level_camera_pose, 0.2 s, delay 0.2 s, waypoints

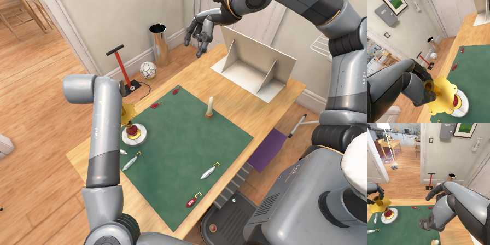R 24 341 503, -41 88 -26, -41 8 91, 33, tips 17 13 123, 27 80 125, 6 44 75, -13 40 67. L -264 505 408, 0 100 1, 18 0 -98, 22, tips 16 -23 123, 25 -62 125, 6 -62 124, -13 -40 60. Camera 762, -3 84 54, 100 3 0
R506585376459588474459508591033t500500500i500500500m500500500r500500500 L434626352500600501518500402022t500500500i500500500m500500500r500500500

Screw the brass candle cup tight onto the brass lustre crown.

R506585376459588474460508591033 L435624352500600500519501402008t503471491i499516495m500514494r500499497
